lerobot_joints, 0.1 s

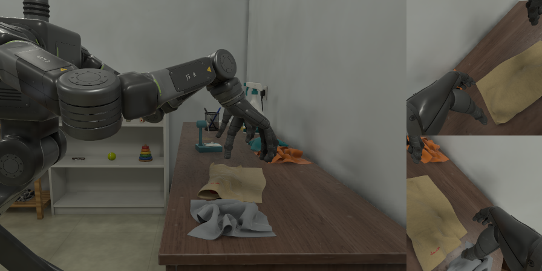R joints 69 40 -61 93 53 -78 36, 572 -193 917, -9 -2 -100, 98 17 -9, 79, tips 15 -1 125, 21 90 126, 4 95 125, -12 94 121, -27 90 109. L joints 58 15 -42 87 31 -92 30, 577 77 911, -10 1 -99, -98 19 10, 81, tips 15 2 125, 21 -92 126, 4 -95 125, -13 -96 122, -28 -92 108. Torso joints 277. Base. Camera 429 -964 1108, 5 98 -18, 100 -4 1
{"right_j1.pos": 69.4, "right_j2.pos": 40.1, "right_j3.pos": -61.3, "right_j4.pos": 92.8, "right_j5.pos": 53.4, "right_j6.pos": -77.5, "right_j7.pos": 36.3, "right_grip.pos": 82, "right_thumb_x.pos": 14.9, "right_thumb_y.pos": -1.1, "right_thumb_z.pos": 124.8, "right_index_x.pos": 21.4, "right_index_y.pos": 90.2, "right_index_z.pos": 125.6, "right_middle_x.pos": 4.3, "right_middle_y.pos": 95.4, "right_middle_z.pos": 125.0, "right_ring_x.pos": -12.4, "right_ring_y.pos": 94.1, "right_ring_z.pos": 121.3, "right_little_x.pos": -27.2, "right_little_y.pos": 89.9, "right_little_z.pos": 108.9, "left_j1.pos": 57.9, "left_j2.pos": 14.6, "left_j3.pos": -41.6, "left_j4.pos": 86.8, "left_j5.pos": 31.1, "left_j6.pos": -92.3, "left_j7.pos": 30.2, "left_grip.pos": 85, "left_thumb_x.pos": 14.8, "left_thumb_y.pos": 2.4, "left_thumb_z.pos": 124.8, "left_index_x.pos": 20.8, "left_index_y.pos": -92.4, "left_index_z.pos": 125.9, "left_middle_x.pos": 4.0, "left_middle_y.pos": -95.5, "left_middle_z.pos": 125.5, "left_ring_x.pos": -12.7, "left_ring_y.pos": -95.6, "left_ring_z.pos": 121.6, "left_little_x.pos": -27.6, "left_little_y.pos": -91.9, "left_little_z.pos": 108.3, "t1.pos": 276.6, "forward.pos": 0.0, "left.pos": 0.0, "turn_left.pos": 0.0}

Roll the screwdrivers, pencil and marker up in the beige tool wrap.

{"right_j1.pos": 68.3, "right_j2.pos": 40.1, "right_j3.pos": -61.6, "right_j4.pos": 93.3, "right_j5.pos": 51.8, "right_j6.pos": -75.9, "right_j7.pos": 37.0, "right_grip.pos": 64, "right_thumb_x.pos": 14.9, "right_thumb_y.pos": 8.9, "right_thumb_z.pos": 124.8, "right_index_x.pos": 21.4, "right_index_y.pos": 80.2, "right_index_z.pos": 125.6, "right_middle_x.pos": 4.3, "right_middle_y.pos": 83.4, "right_middle_z.pos": 126.0, "right_ring_x.pos": -12.4, "right_ring_y.pos": 81.1, "right_ring_z.pos": 121.3, "right_little_x.pos": -27.2, "right_little_y.pos": 78.9, "right_little_z.pos": 108.9, "left_j1.pos": 57.7, "left_j2.pos": 13.7, "left_j3.pos": -42.2, "left_j4.pos": 84.6, "left_j5.pos": 30.2, "left_j6.pos": -89.5, "left_j7.pos": 29.6, "left_grip.pos": 69, "left_thumb_x.pos": 15.0, "left_thumb_y.pos": -2.7, "left_thumb_z.pos": 124.6, "left_index_x.pos": 20.8, "left_index_y.pos": -82.4, "left_index_z.pos": 125.9, "left_middle_x.pos": 4.0, "left_middle_y.pos": -83.5, "left_middle_z.pos": 125.5, "left_ring_x.pos": -12.7, "left_ring_y.pos": -83.6, "left_ring_z.pos": 121.6, "left_little_x.pos": -27.6, "left_little_y.pos": -80.8, "left_little_z.pos": 109.3, "t1.pos": 276.6, "forward.pos": 0.0, "left.pos": 0.0, "turn_left.pos": 0.0}
